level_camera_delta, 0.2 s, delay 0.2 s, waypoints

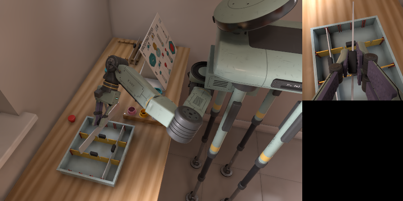R -211 728 535, -32 73 -61, -89 0 46, 11. Base. Camera 910, 0 74 67, 100 0 0

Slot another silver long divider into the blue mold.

R500544460500473500489 B500500500
